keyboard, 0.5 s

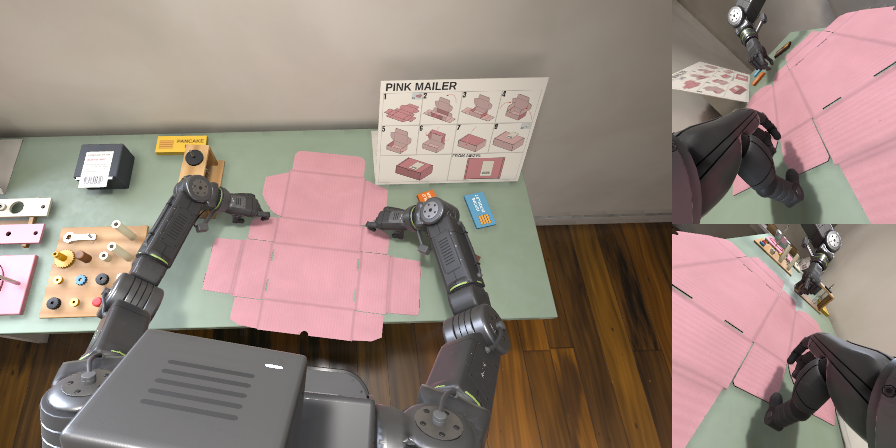R 128 1009 399, -8 100 2, -96 -9 27, 28, tips 13 11 91, 13 68 92, 5 37 62, -8 34 56, -18 33 50. L -226 1008 436, 9 100 1, -99 9 -8, 29, tips 13 -11 91, 13 -68 91, 5 -36 62, -8 -34 56, -18 -33 50. Base. Camera 1042, 0 92 39, 100 0 0

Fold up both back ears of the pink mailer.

R> d2 f33 s4 e1 L> d3 f33 e1
